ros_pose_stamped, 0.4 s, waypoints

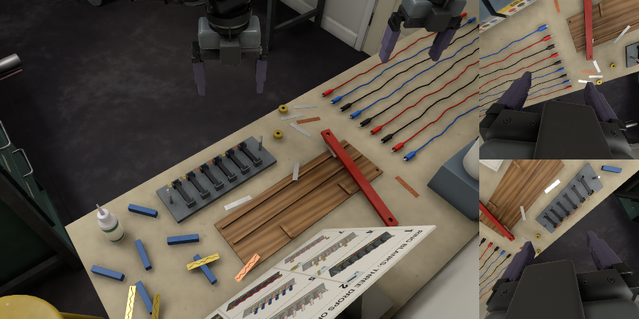R 384 76 277, 0 0 -100, 0 -100 0, 94. L 296 444 265, 0 0 -100, 0 -100 0, 94. Base. Camera 884 64 710, -60 3 -80, 6 100 0
right_pose: {position: {x: 0.3843, y: 0.0757, z: 0.2773}, orientation: {x: 1.000, y: 0.000, z: 0.000, w: 0.001}}
right_gripper: {position: 0.0940}
left_pose: {position: {x: 0.2964, y: 0.4444, z: 0.2649}, orientation: {x: 1.000, y: 0.000, z: 0.001, w: 0.001}}
left_gripper: {position: 0.0940}
base: {forward: 0.0000, left: 0.0000, turn_left: 0.000}

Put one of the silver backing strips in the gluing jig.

right_pose: {position: {x: 0.3846, y: 0.0761, z: 0.2775}, orientation: {x: 1.000, y: 0.000, z: 0.000, w: 0.000}}
left_pose: {position: {x: 0.2964, y: 0.4450, z: 0.2651}, orientation: {x: 1.000, y: 0.000, z: 0.000, w: 0.000}}
base: {forward: 0.0603, left: -0.0527, turn_left: 0.213}
